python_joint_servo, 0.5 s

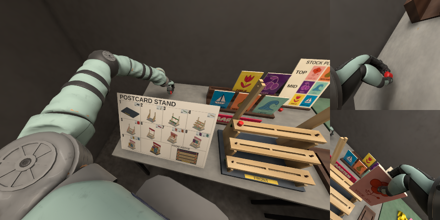R joints 90 108 -54 117 122 -74 45, 451 -329 421, 16 5 -99, 95 25 17, 3, tips 13 31 105, 21 46 106, 6 47 106. L joints 93 54 -120 67 97 -21 43, 653 306 56, -1 0 -100, -99 11 1, 10, tips 13 -29 104, 20 -52 105, 6 -51 105. Torso joints 252. Base. Head 28 44. Camera 126 38 573, 55 34 -77, 47 -88 -6
right.servo_j([1.569, 1.880, -0.941, 2.042, 2.134, -1.297, 0.788])
right.gripper.move(0.003)
right.move_thumb(0.013, 0.031, 0.105)
right.move_index(0.021, 0.046, 0.106)
right.move_middle(0.006, 0.047, 0.106)
left.servo_j([1.622, 0.935, -2.098, 1.175, 1.688, -0.364, 0.756])
left.gripper.move(0.010)
left.move_thumb(0.013, -0.029, 0.104)
left.move_index(0.020, -0.052, 0.105)
left.move_middle(0.006, -0.051, 0.105)
torso.move(0.252)
base.move(0.000, 0.000, 0.000)
head.move(0.489, 0.772)

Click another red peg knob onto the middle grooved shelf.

right.servo_j([1.569, 1.882, -0.940, 2.044, 2.135, -1.297, 0.788])
right.gripper.move(0.000)
right.move_thumb(0.014, 0.035, 0.104)
right.move_index(0.020, 0.044, 0.105)
right.move_middle(0.006, 0.045, 0.105)
left.servo_j([1.651, 1.032, -2.023, 1.295, 1.741, -0.371, 0.613])
left.gripper.move(0.000)
left.move_thumb(0.014, -0.039, 0.101)
left.move_index(0.019, -0.048, 0.104)
left.move_middle(0.005, -0.047, 0.103)
head.move(0.487, 0.772)
